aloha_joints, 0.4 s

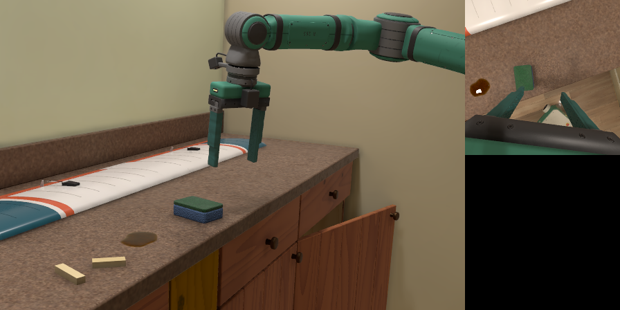R joints -25 101 -91 93 -86 88 -95, 312 596 128, 10 6 -99, 54 -84 1, 96. Camera -876 691 362, 98 -8 -19, -7 -100 4
[-0.445, 1.756, -1.597, 1.615, -1.502, 1.536, -1.653, 0.75]

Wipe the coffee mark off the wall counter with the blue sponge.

[-0.562, 1.693, -1.654, 1.487, -1.602, 1.453, -1.866, 0.75]
